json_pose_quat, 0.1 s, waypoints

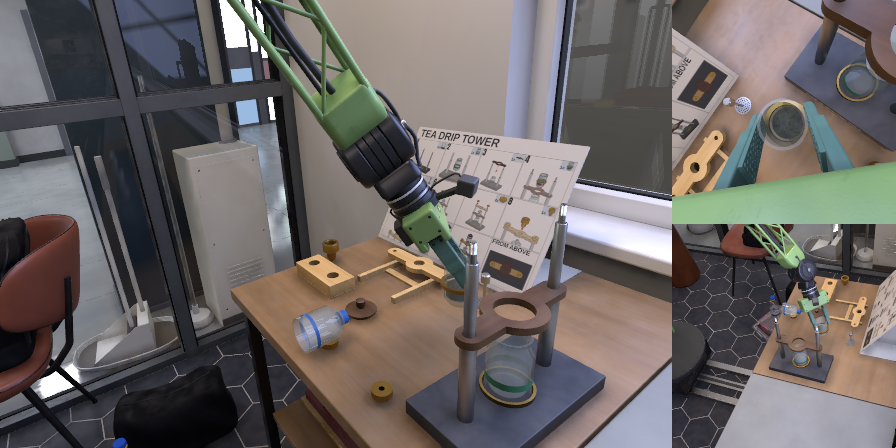R 1082 -79 122, 41 -36 -84, -66 -75 0, 47. Base. Camera 625 -454 445, 49 79 -37, 83 -55 -8
{"arm": {"position": [1.082, -0.079, 0.122], "rotation": [0.098, 0.897, -0.338, 0.267], "gripper": 0.047}, "base": [0.000, 0.000, 0.000]}

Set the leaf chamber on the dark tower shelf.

{"arm": {"position": [1.071, -0.103, 0.167], "rotation": [0.117, 0.876, -0.387, 0.261], "gripper": 0.037}, "base": [0.001, 0.000, 0.000]}
